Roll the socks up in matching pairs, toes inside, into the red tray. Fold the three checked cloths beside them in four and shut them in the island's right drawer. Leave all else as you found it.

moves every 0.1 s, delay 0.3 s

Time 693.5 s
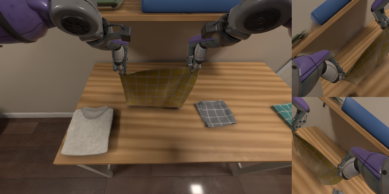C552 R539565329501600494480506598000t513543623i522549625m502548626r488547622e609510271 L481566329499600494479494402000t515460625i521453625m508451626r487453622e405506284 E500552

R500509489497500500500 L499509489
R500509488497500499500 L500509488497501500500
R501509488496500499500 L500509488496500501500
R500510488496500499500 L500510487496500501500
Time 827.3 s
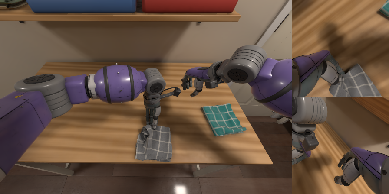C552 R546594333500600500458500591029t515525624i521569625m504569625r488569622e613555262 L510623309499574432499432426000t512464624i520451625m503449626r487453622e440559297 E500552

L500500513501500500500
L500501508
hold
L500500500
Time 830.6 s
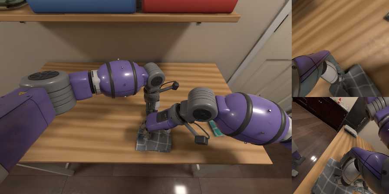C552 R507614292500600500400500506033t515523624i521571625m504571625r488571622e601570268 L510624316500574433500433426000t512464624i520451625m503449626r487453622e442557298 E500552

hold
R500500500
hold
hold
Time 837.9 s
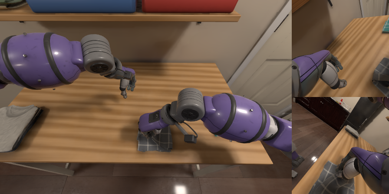C552 R504613295500600500400500507000t513539625i522550625m505550626r488547622e598570271 L481592331497599489459489409033t515477625i521429625m504429625r487429621e401538284 E500552

R507476512500506500500 L486485499507509496500
R507475513500506500500 L485485499507509495500
R507475512499506499500e504484507 L485485499507508495500
R507475512500506500500 L485485499507508496500
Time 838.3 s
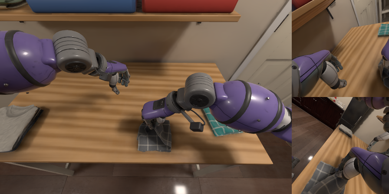C552 R507602300500600500401500516000t513539625i522550625m505550626r488547622e600565273 L475585331502600501448502414033t515477625i521429625m504429625r487429621e392536275 E500552

R507475512500506500500 L486484499507508496500
R505476512500506500500 L490489499505506496500
R503475512500506500500 L494493500504503497500
R502474512500506500500 L497496500502502498500
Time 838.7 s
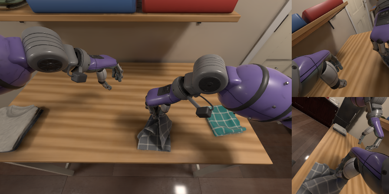C552 R510592306500600500403500525000t513539625i522549625m505550626r488547622e602560275 L469579331509599511438514422033t515477625i521429625m504429625r487429621e385535266 E500552

R502474512500506500500 L497495500502502498500
R503474513500507499500 L497495500502502497500
R503474512500507499500 L497495499502502497500
R502474512500507500500 L497495500502501498500
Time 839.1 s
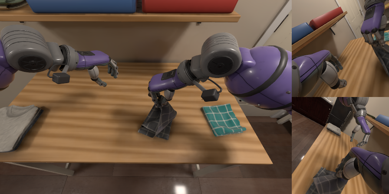C552 R512581310500600500406500533000t513539625i522549625m505550626r488547622e601555279 L467576331514598515435521427033t515477625i521429625m504429625r487429621e383534262 E500552

R502474512500506500500 L497495500502501498500
R502474512500506500500 L497495500503502498500
R502474512500507500500 L496495500503502498500
R502474512500507500500 L497495499502502497500
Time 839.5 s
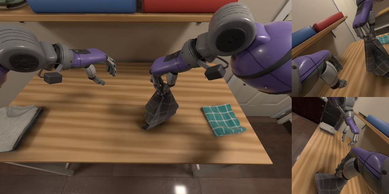C552 R513570316500600500409500542000t513539625i522549625m505551626r488547622e599550283 L466573331517597518435525429033t515477625i521429625m504429625r487429621e382534259 E500552

R502474512500506500500 L497495499502502497500
R502473512500506500500 L497495500502502498500
R502473512501507500500 L496495500502501498500
R502474512501507500500 L497494500502501498500
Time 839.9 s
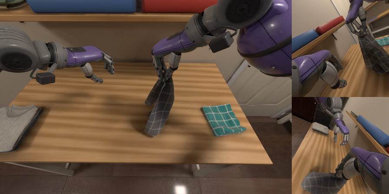C552 R514560321500600500414500551000t513539625i522549625m505551626r488547622e596544286 L464571331522595521433530432033t515477625i521429625m504429625r487429621e380533256 E500552

R502475512500507500500 L497495499502502497500
R503474512500507500500 L497495500503502497500
R502474512500506500500 L496495500503502498500
R502474512500506500500e495480505 L497494500502502498500
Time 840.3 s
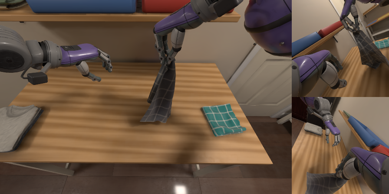C552 R515549326500600500419500559000t513539625i522549625m505551626r488547622e594538290 L463569331525594524433534434033t515477625i521429625m504429625r487429621e379533254 E500552

R502474511500506500500e494480505 L497494500502502498500
R502474512501507500500 L497495500502501498500
R502476511501506500500 L497496500502501498500
R501484507500504499500 L498497500502501498500
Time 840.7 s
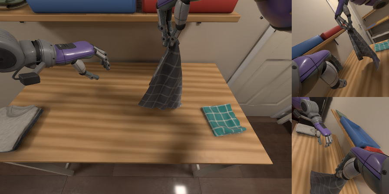C552 R516537331500600500425500566000t513539625i522549625m505551626r488547622e591530292 L462566331529592526432539438033t515477625i521429625m504429625r487429621e378533251 E500552

hold
hold
hold
hold
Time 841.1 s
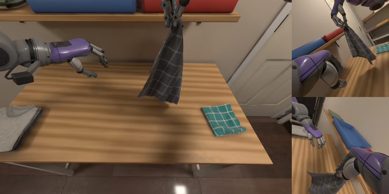C552 R516529334500600500430501571000t513539625i522549625m505551626r488547622e588525294 L461565331532590528433543440033t515477625i521429625m504429625r487429621e378532250 E500552

hold
hold
hold
hold
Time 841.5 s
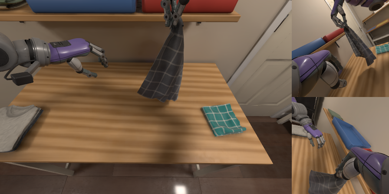C552 R516529334500600500430500571000t513539625i522549625m505551626r488547622e588525294 L461565331532590528433543440033t515477625i521429625m504429625r487429621e378532250 E500552

hold
hold
hold
hold
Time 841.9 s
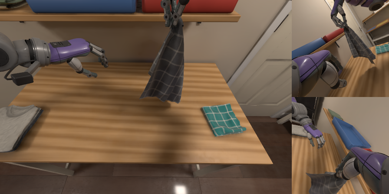C552 R516529334500600500430500571000t513539625i522549625m505551626r488547622e588525294 L461565331532590528433543440033t515477625i521429625m504429625r487429621e378532250 E500552

hold
hold
hold
hold
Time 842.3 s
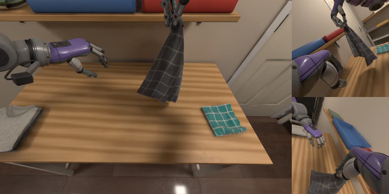C552 R516529334500600500430500571000t513539625i522549625m505551626r488547622e588525294 L461565331532590528433543440033t515477625i521429625m504429625r487429621e378532250 E500552

hold
hold
hold
hold
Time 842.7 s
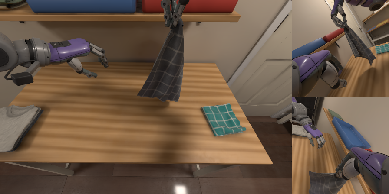C552 R516529334500600500430500571000t513539625i522549625m505551626r488547622e588525294 L461565331532590528433543440033t515477625i521429625m504429625r487429621e378532250 E500552

hold
hold
hold
hold
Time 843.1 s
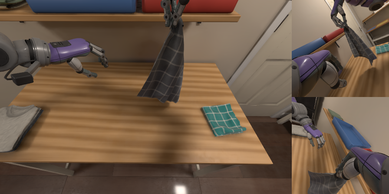C552 R516529334500600500430500571000t513539625i522549625m505551626r488547622e588525294 L461565331532590528433543440033t515477625i521429625m504429625r487429621e378532250 E500552

hold
hold
hold
hold
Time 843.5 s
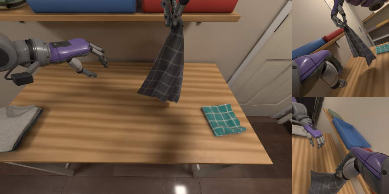C552 R516529334500600500430500571000t513539625i522549625m505551626r488547622e588525294 L461565331532590528433543440033t515477625i521429625m504429625r487429621e378532250 E500552

hold
hold
hold
hold
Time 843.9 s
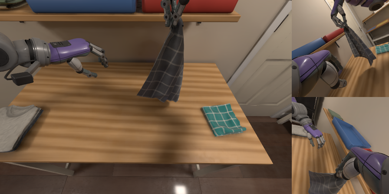C552 R516529334500600500430500571000t513539625i522549625m505551626r488547622e588525294 L461565331532590528433543440033t515477625i521429625m504429625r487429621e378532250 E500552

hold
hold
hold
hold
hold
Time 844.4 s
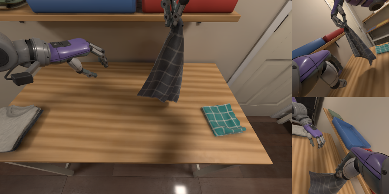C552 R516529334500600500430500571000t513539625i522549625m505551626r488547622e588525294 L461565331532590528433543440033t515477625i521429625m504429625r487429621e378532250 E500552

hold
hold
hold
hold
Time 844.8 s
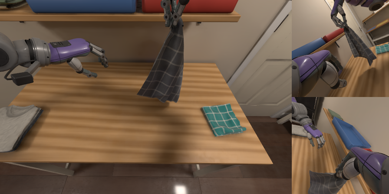C552 R516529334500600500430500571000t513539625i522549625m505551626r488547622e588525294 L461565331532590528433543440033t515477625i521429625m504429625r487429621e378532250 E500552

L503503499495498495500
L506505497491495491500
L507506497490494489500
L507506497490493488500
L506506497490493488500
L507507496490494488500
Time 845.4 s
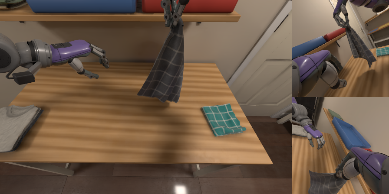C552 R516529334500600500430500571000t513539625i522549625m505551626r488547622e588525294 L463566330538590523439543433033t515477625i521429625m504429625r487429621e378533250 E500552

L507506497490494489500
L507507497490493488500e500501500
L507507497490493488500
L506506497490494488500
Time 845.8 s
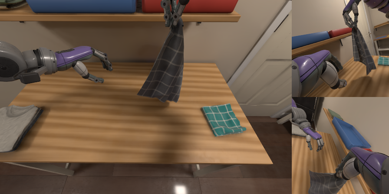C552 R516529334500600500430500571000t513539625i522549625m505551626r488547622e588525294 L466568328552585514453542422033t515477625i521429625m504429625r487429621e378535250 E500552

L507507496490494489500
L507507496490493489500
L507507496490494488500
L507507496490494488500
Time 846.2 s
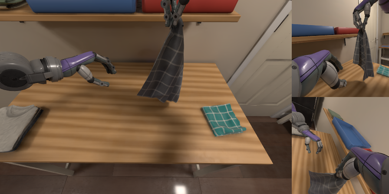C552 R516529334500600500430500571000t513539625i522549625m505551626r488547622e588525294 L470571327564576507468536413033t515477625i521429625m504429625r487429621e378536250 E500552

L507507497489493488500
L507507496489493488500
L506507496490494489500
L507507496490494488500
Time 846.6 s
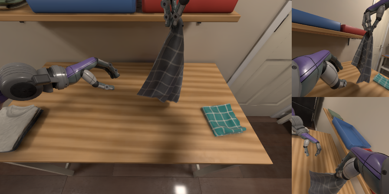C552 R516529334500600500430500571000t513539625i522549625m505551626r488547622e588525294 L473573325576565504481527405033t515477625i521429625m504429625r487429621e378539250 E500552

L508507496490493488500
L508508496490493489500
L507508496490493488500
L508507496490494489500
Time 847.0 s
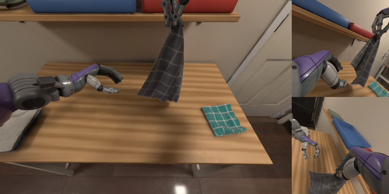C552 R516529334500600500430500571000t513539625i522549625m505551626r488547622e588525294 L477576323585552502494514401033t515477625i521429625m504429625r487429621e379545249 E500552

L512507498494496493500
L517508500
L519508501
L519508501500500500500
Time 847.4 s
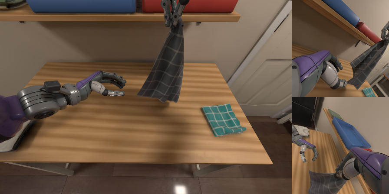C552 R516529334500600500430500571000t513539625i522549625m505551626r488547622e588525294 L480578322592539504504501400033t515477625i521429625m504429625r487429621e381554247 E500552

L520508501
L519508501e513518509
L519507501
L518507501
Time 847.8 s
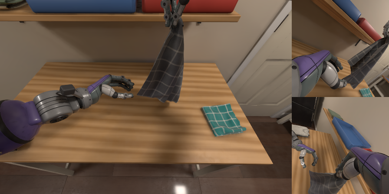C552 R516529334500600500430500571000t513539625i522549625m505551626r488547622e588525294 L488582322593537504505500400033t515477625i521429625m504429625r487429621e386564250 E500552

L512505500
hold
hold
hold
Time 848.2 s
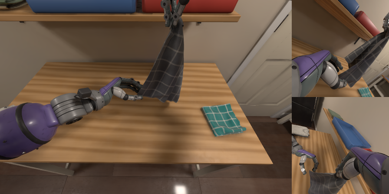C552 R516530334500600500430500571000t513539625i522549625m505551626r488547622e588525294 L496585322593537504505500400033t515477625i521429625m504429625r487429621e391570253 E500552

Lt500494500i500504500m500505500r500505500
hold
Lt500494500i500505500m500505500r500505500
Lt500495500i500505500m500505500r500505500
Lt500495500i500505500m500505500r500505500
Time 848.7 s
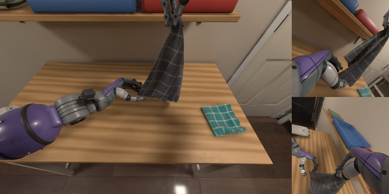C552 R516529334500600500430500571000t513539625i522549625m505551626r488547622e588525294 L496585322593537504505500400028t515474625i521431625m504432625r487431622e391570253 E500552

Lt500495500i500505500m500505500r500505500
Lt500495500i500505500m500506500r500505500
Lt500495500i500505500m500506500r500505500
Lt500495500i500505500m500506500r500505500
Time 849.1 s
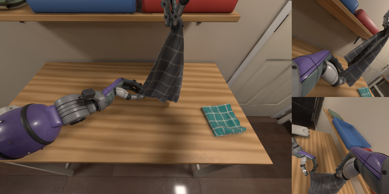C552 R516530334500600500430500571000t513539625i522549625m505551626r488547622e588525294 L496585322593537504505500400015t515468625i521437625m504438626r487438622e391570253 E500552

Lt500495500i500505500m500506500r500505500
Lt500494500i500505500m500506500r500505500
Lt500494500i500506500m500506500r500505500
Lt500493499i500507499m500506499r500505500
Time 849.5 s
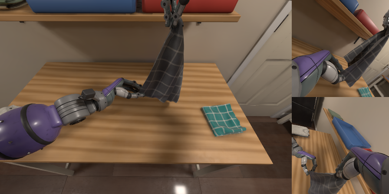C552 R516530334500600500430500571000t513539625i522549625m505551626r488547622e588525294 L496585322593537504505500400002t515462625i521444626m504445626r487444622e391570253 E500552

Lt500496498i500507498m500504498r500505500
Lt501484494i499510496m501507496
Lt502472490i498515494m501510495
Lt503465485i498519492m501512494
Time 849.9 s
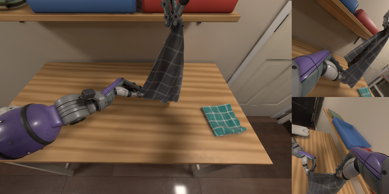C552 R516529334500600500430500571000t513539625i522549625m505551626r488547622e588525294 L496585322593537504505500400000t515461626i521446627m503449627r487451622e391570253 E500552

Li498520491
hold
hold
hold
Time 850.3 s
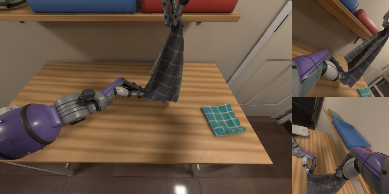C552 R516530334500600500430500571000t513539625i522549625m505551626r488547622e588525294 L496585322593537504505500400000t515458625i520445627m502454625r487453622e391570253 E500552

hold
hold
hold
hold
